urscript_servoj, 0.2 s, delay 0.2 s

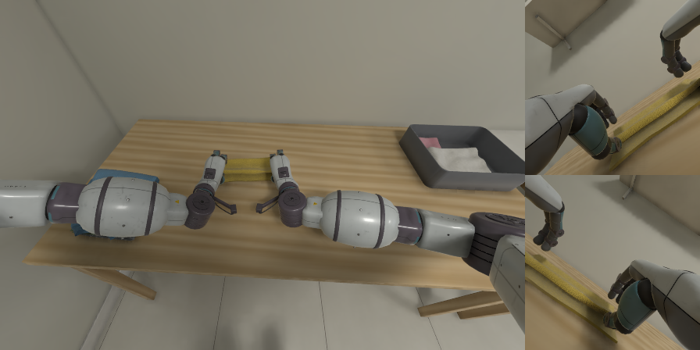R joints 77 40 -87 112 -32 -70 94, 753 -56 823, 71 0 -71, 71 9 70, 31, tips 21 32 153, 30 83 155, 5 83 155. L joints 98 49 -114 114 -30 -73 113, 748 159 824, 71 1 -70, -70 7 -71, 31, tips 22 -32 153, 30 -83 154, 6 -84 154. Torso joints 443. Base. Head 0 49. Camera 212 0 1395, 66 0 -75, 0 -100 0
servoj([1.3405, 0.7052, -1.5207, 1.9501, -0.5581, -1.2157, 1.6401]) # right
rq_move(189) # right
set_thumb([0.021, 0.032, 0.153]) # right
set_index([0.030, 0.083, 0.155]) # right
set_middle([0.005, 0.083, 0.155]) # right
servoj([1.7148, 0.8491, -1.9953, 1.9981, -0.5289, -1.2675, 1.9790]) # left
rq_move(189) # left
set_thumb([0.022, -0.032, 0.153]) # left
set_index([0.030, -0.083, 0.154]) # left
set_middle([0.006, -0.084, 0.154]) # left
set_torso([0.443])
set_base([0.000, 0.000, 0.0000])
set_head([-0.0012, 0.8507])

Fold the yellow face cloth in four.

servoj([1.3413, 0.7057, -1.5194, 1.9525, -0.5559, -1.2164, 1.6377]) # right
rq_move(191) # right
set_thumb([0.022, 0.032, 0.153]) # right
set_index([0.030, 0.084, 0.155]) # right
set_middle([0.006, 0.083, 0.155]) # right
servoj([1.7165, 0.8510, -1.9934, 2.0015, -0.5264, -1.2670, 1.9759]) # left
set_thumb([0.021, -0.032, 0.153]) # left
set_base([0.000, 0.000, -0.0001])
